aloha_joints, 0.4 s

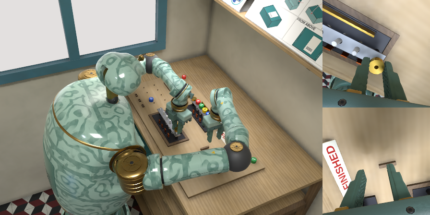R joints 113 22 -95 95 -117 107 -52, 527 -70 97, 0 0 -100, -100 1 0, 35. L joints 98 22 -80 118 132 -124 -27, 416 49 83, -1 0 -100, 26 -96 0, 22. Torso joints 197. Base. Camera -89 -834 1080, 33 68 -65, 91 -41 2
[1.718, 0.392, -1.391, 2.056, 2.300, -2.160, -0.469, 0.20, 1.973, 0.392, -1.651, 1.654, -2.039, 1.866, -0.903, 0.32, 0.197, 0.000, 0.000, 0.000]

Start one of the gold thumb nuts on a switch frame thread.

[1.695, 0.389, -1.407, 2.057, 2.266, -2.158, -0.470, 0.00, 1.973, 0.392, -1.651, 1.654, -2.039, 1.866, -0.903, 0.32, 0.197, 0.000, 0.000, 0.000]
